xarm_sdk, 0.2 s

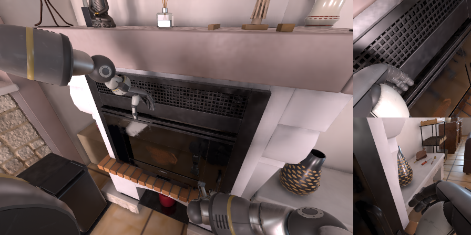R 524 -30 801, 75 13 -65, 17 -98 0, 52, tips 13 7 104, 18 72 106, 3 72 105, -10 72 102, -22 70 93. L 514 302 1164, -6 -14 -99, -95 31 1, 70, tips 13 2 105, 18 -81 105, 3 -81 105, -10 -81 102, -23 -81 89. Camera 136 31 1446, 77 29 -56, 35 -94 0
right.set_servo_cartesian([523.6, -30.1, 801.2, 180.0, -49.5, 10.0])
right.set_gripper_position(548)
right.move_thumb(12.6, 7.0, 104.4)
right.move_index(17.7, 71.7, 105.7)
right.move_middle(3.4, 71.6, 105.3)
right.move_ring(-10.4, 72.2, 102.2)
right.move_little(-22.3, 70.1, 93.0)
left.set_servo_cartesian([514.1, 301.7, 1164.4, 179.2, -8.5, -107.8])
left.set_gripper_position(737)
left.move_thumb(12.7, 1.6, 104.7)
left.move_index(17.7, -80.9, 105.1)
left.move_middle(3.0, -80.9, 105.3)
left.move_ring(-10.5, -81.4, 102.1)
left.move_little(-23.4, -81.5, 89.2)

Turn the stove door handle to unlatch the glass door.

right.set_servo_cartesian([523.6, -30.1, 779.2, 180.0, -49.6, 10.0])
right.set_gripper_position(554)
right.move_thumb(12.1, 6.5, 104.6)
right.move_index(17.6, 71.8, 105.7)
right.move_middle(3.4, 71.5, 105.4)
right.move_ring(-10.5, 72.0, 102.2)
right.move_little(-23.1, 73.3, 91.9)
left.set_servo_cartesian([514.1, 301.7, 1142.4, 179.2, -8.5, -107.9])
left.set_gripper_position(736)
left.move_thumb(12.8, 1.9, 104.6)
left.move_index(17.6, -81.0, 105.0)
left.move_middle(3.5, -81.2, 105.2)
left.move_ring(-10.5, -81.5, 102.2)
left.move_little(-23.5, -82.1, 89.4)
